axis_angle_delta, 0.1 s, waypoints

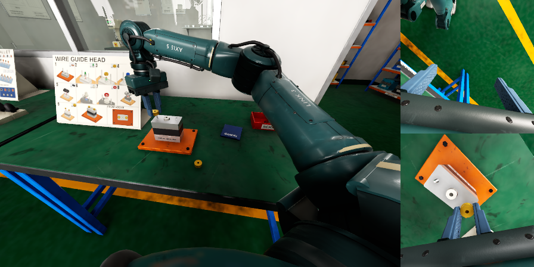R 548 -97 129, 0 0 -100, -34 94 0, 23. L 264 387 240, 0 0 -100, 0 100 0, 110. Base. Head -28 37. Camera 106 -41 344, 70 -37 -60, -47 -88 0

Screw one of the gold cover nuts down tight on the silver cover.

right position: 0.0 -0.3 -0.1; rotation: -0.79 -0.50 -0.35 0.3; gripper: 0.0
base: 0.0 0.0 0.0
head: 0.2 -0.1
